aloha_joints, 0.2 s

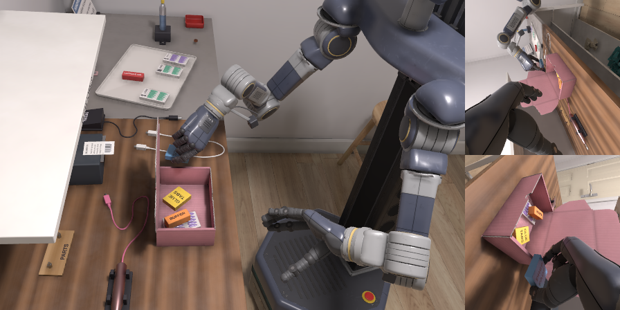R joints 15 38 -42 104 14 -80 -37, 563 -74 91, 55 -32 -77, 50 87 0, 26, tips 15 18 124, 15 73 125, 7 45 63, -10 43 56, -22 42 51. L joints 62 43 -20 98 88 -104 -112, 477 332 184, 83 -15 -53, 17 99 0, 96, tips 15 12 123, 21 -106 124, 4 -106 125, -13 -107 122, -28 -104 102. Torso joints 463. Base. Camera 802 763 904, -31 -66 -68, -94 34 10
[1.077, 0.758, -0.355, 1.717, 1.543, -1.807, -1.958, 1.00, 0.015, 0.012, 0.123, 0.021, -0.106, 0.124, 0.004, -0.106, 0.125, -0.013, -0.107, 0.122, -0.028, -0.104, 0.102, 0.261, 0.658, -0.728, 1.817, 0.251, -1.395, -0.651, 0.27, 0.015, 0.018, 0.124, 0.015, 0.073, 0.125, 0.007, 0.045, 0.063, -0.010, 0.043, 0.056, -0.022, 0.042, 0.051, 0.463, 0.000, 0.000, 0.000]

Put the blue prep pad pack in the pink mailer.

[1.077, 0.758, -0.355, 1.717, 1.543, -1.808, -1.958, 1.00, 0.015, 0.012, 0.123, 0.021, -0.106, 0.124, 0.004, -0.106, 0.125, -0.013, -0.107, 0.122, -0.028, -0.104, 0.102, 0.120, 0.738, -0.736, 1.699, 0.196, -1.368, -0.540, 0.11, 0.016, 0.030, 0.122, 0.016, 0.060, 0.122, 0.007, 0.045, 0.063, -0.010, 0.043, 0.056, -0.021, 0.041, 0.051, 0.463, 0.000, 0.000, 0.000]
